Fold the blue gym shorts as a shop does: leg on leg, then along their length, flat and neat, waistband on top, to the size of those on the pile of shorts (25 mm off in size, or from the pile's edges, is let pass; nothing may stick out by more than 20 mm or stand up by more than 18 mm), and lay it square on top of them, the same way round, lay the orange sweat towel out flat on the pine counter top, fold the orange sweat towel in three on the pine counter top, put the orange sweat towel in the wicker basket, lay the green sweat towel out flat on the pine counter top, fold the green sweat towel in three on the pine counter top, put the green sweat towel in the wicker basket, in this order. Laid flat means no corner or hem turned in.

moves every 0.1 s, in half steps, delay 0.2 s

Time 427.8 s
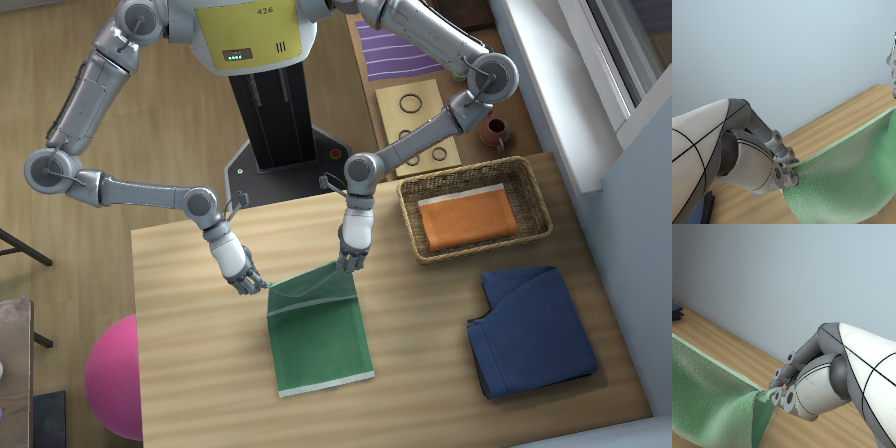C568 R436827344531592475529466410000t518547633i526559636m506553633r489551631e326783400 L485827354480592467497533594000t517458635i526445636m506445637r489449632e569760433

R493554553509496506500t501513495e498520511 L491554553513502495500t502480493
R492552551509498506500t501513495e499522513 L491552553511502496500t502480493
R490550551510498508500t501513495 L488550551511504496500t502480493
R492548551508498509500t501513495 L490548549509504496500t502480493
R492548551508498507500t501513495 L492548551510502498500t502480493
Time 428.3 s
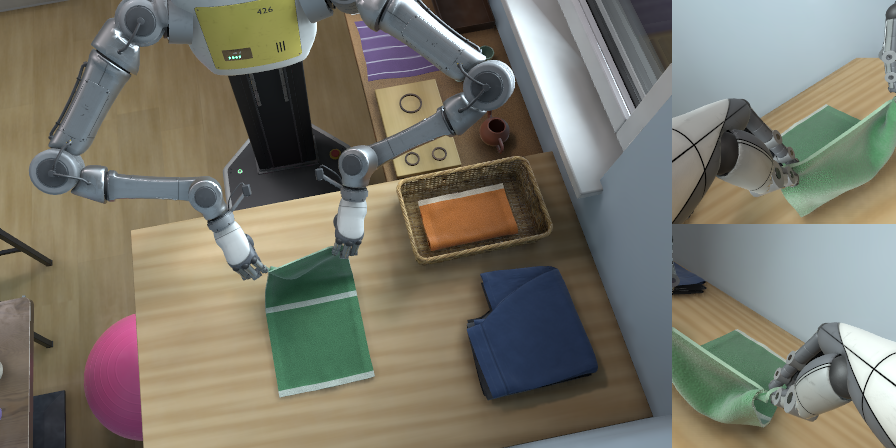C568 R433844360525596485533477408000t518547633i526559637m506553633r489551631e325790404 L483844370483596478500522598000t517458635i526445636m506445637r489449632e568767434

R494544548509498506500t501513495 L492546549510502498500t502480493
R492542549510498508500t501513495e503516505 L489544547511502496500t502480493
R492542549508498509500t501513495e503514505 L489544545511502496500t502480493e486524493
R491540547508498507500t501513495e504518507 L491544543509500496500t502480493e485524497
R493538546508498507500t501513495e506518509 L493540542507500496500t502480493e487524497
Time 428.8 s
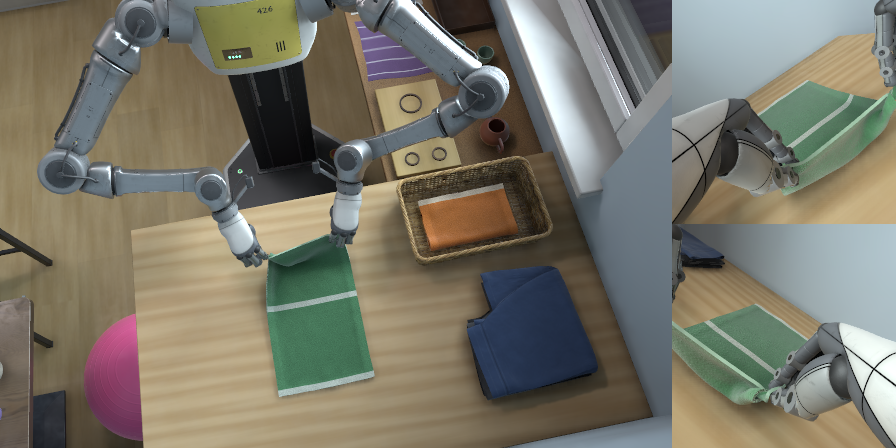C568 R431855372519598492536485408000t518547633i526559637m507553633r489551631e325795407 L481856382485598487503514599000t517458635i526445636m506445637r489449632e567774435

R495534544508498509500t501513495 L493538542509502494500t502480493
R495532544508500507500t501512495 L492534540509502494500t502480493
R493528542506500507500t501512495 L492532540507502496500t502480493
R492524540506498507500t501512495 L492528539505500497500t502480493
R494520540t501512495 L492522539505500497500t502480493
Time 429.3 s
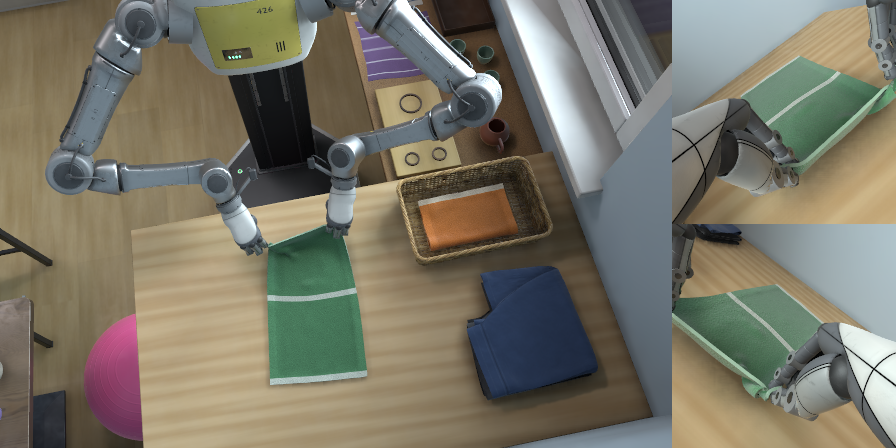C568 R429866384513599499537494407000t518548633i526559637m507553633r489551631e326800410 L479867393489599495504506600000t517458635i526445636m506445637r489449632e564781434

R494518540503500504500t501512495e502512510 L492518539505500497500t502480493e492516500
R494514538503500504500t501512495e504510507 L494518538t502480493e492514500
R494510532503500504500t501512495e501510506 L494514530504500497500t502480493e494512501
R497506517t501512495e501506504 L497506517t502480493e498508500
R499500506t501512495e502500500 L499500506t502480493e500500498
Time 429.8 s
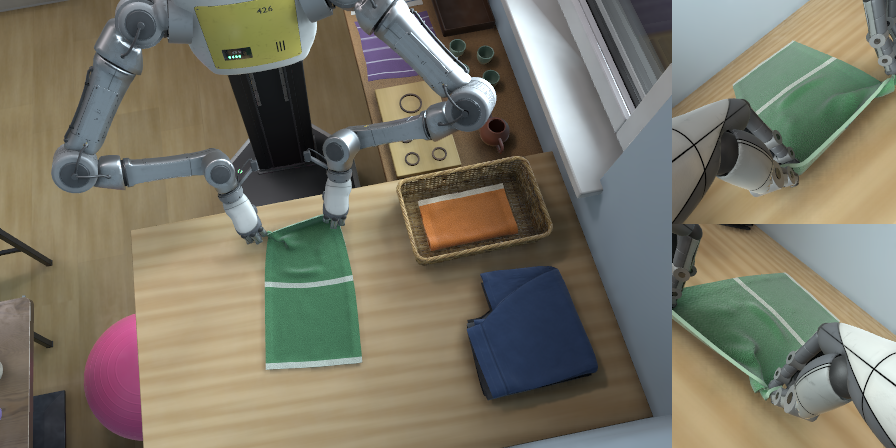C568 R427872395508600502538499408000t518548633i526559637m507553633r489551631e326805414 L477874404492600500504501600000t517458635i526445636m506445637r489449632e562787436

Rt501512495e502498498 Lt502480493
Rt501512495 Lt502480493
Rt501513495 Lt502480493
Rt501512495m500499500 Lt502480493
Rt500509497i498491496m500501501r500503500 Lt502480493
Rt499499500i498498498m500506502r500508500 Lt502480493
Rt498491501i499503499m500510502r500508500 Lt502480493
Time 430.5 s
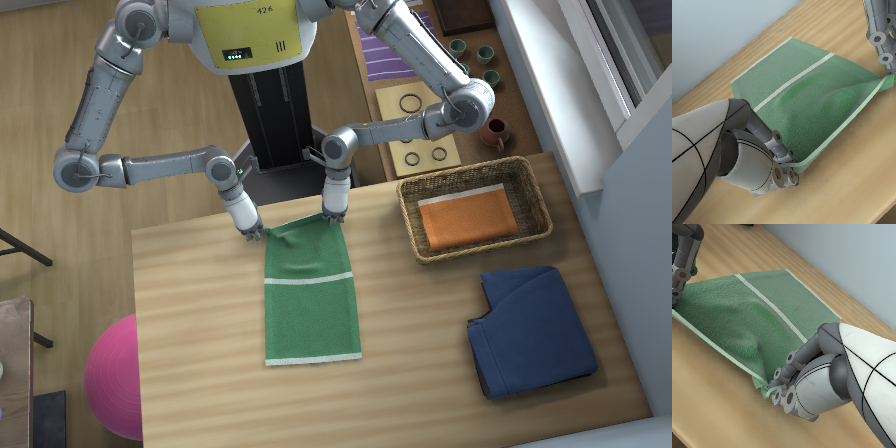C568 R427872396508600503538500408000t518547633i526559637m507553633r489551631e326805414 L476874405492600501504500600000t517458635i526445636m506445637r489449632e562788435

Rt498489502i499504499m500510502r500508500 Lt502480493
Rt498490501i499502499m500509502r500507500 Lt502480493
Rt499493500m500507501 Lt502480493
Rt500498500i499499499m500505501 Lt502480493
Rm500504501r500502500 Lt502480493
